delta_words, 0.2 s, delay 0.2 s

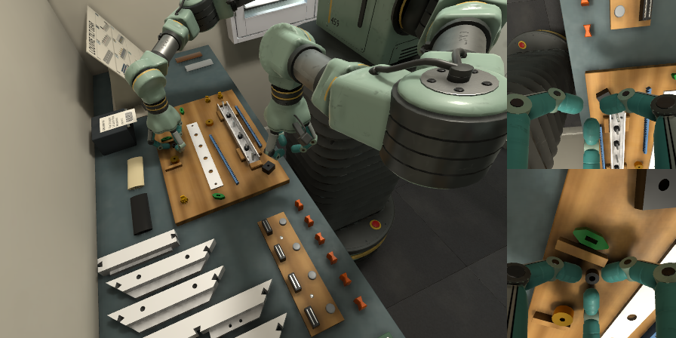R -297 585 598, 0 100 0, 96 1 27, 24, tips 0 -20 132, 18 10 132, -18 10 132. L 39 463 438, 0 100 0, -68 0 -73, 21, tips 0 18 132, 16 -9 132, -16 -9 133. Base. Camera 1368, -6 77 64, 100 8 0

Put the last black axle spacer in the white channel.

R right 1 down 2 close 10t500505500i496498500m504498500 Lt500500500i500500500m500500500 B500500500
